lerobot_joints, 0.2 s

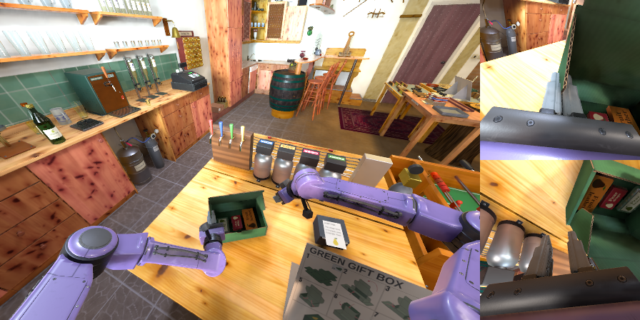R joints 90 73 81 121 -94 -69 50, 524 -265 221, 48 12 -87, -38 92 -9, 26. L joints 78 13 52 97 -43 107 95, 557 31 127, 98 1 -18, 1 -100 1, 6. Torso joints 838. Base. Camera 134 -17 766, 77 -15 -62, -19 -98 0
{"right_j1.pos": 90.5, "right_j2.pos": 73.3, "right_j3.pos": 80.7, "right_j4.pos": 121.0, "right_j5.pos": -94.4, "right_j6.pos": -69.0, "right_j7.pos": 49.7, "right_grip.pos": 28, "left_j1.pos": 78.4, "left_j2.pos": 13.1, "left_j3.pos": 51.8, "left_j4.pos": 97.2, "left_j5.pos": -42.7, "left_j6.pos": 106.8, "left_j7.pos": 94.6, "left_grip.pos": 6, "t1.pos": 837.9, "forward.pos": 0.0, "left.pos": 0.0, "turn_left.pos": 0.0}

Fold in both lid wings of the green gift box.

{"right_j1.pos": 92.6, "right_j2.pos": 66.2, "right_j3.pos": 84.2, "right_j4.pos": 110.6, "right_j5.pos": -79.2, "right_j6.pos": -75.9, "right_j7.pos": 32.0, "right_grip.pos": 28, "left_j1.pos": 78.3, "left_j2.pos": 12.8, "left_j3.pos": 51.7, "left_j4.pos": 97.1, "left_j5.pos": -43.0, "left_j6.pos": 106.9, "left_j7.pos": 94.5, "left_grip.pos": 0, "t1.pos": 838.3, "forward.pos": 0.0, "left.pos": 0.0, "turn_left.pos": 0.0}
